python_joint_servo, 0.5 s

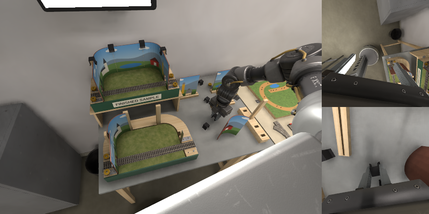R joints 75 55 -122 78 -45 0 15, 460 -511 34, 0 0 -100, -98 -18 0, 23. L joints 164 58 -134 135 -84 40 -151, 331 400 498, 0 -1 -100, 82 -57 0, 110. Torso joints 925. Base. Head -23 52. Camera 120 -30 764, 57 -24 -79, -39 -92 0
right.servo_j([1.316, 0.961, -2.131, 1.366, -0.784, -0.001, 0.262])
right.gripper.move(0.023)
left.servo_j([2.866, 1.019, -2.343, 2.354, -1.467, 0.693, -2.631])
left.gripper.move(0.110)
torso.move(0.925)
base.move(0.000, 0.000, 0.000)
head.move(-0.403, 0.907)

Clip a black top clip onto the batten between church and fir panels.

right.servo_j([1.465, 1.049, -2.096, 1.516, -0.947, -0.020, 0.290])
right.gripper.move(0.000)
left.servo_j([2.864, 1.017, -2.343, 2.352, -1.466, 0.693, -2.632])
head.move(-0.401, 0.907)
